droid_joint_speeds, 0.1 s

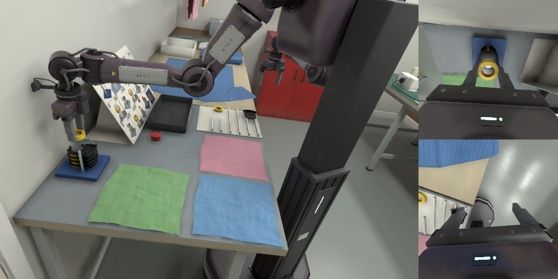R joints 14 -9 17 87 -57 -105 41, 495 -212 148, 0 0 -100, 0 -100 0, 110. L joints 9 26 67 67 20 -95 -28, 221 717 139, 0 0 -100, 88 -48 0, 44. Torso joints 900. Base. Camera -538 678 606, 73 -41 -55, -42 -90 12

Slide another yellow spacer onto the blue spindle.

[0.00, 0.00, 0.00, 0.00, 0.00, 0.00, 0.00, 0.00, 0.04, 0.07, -0.01, -0.11, -0.02, 0.02, 0.02, 0.69, 0.000, 0.000, 0.000, 0.00]
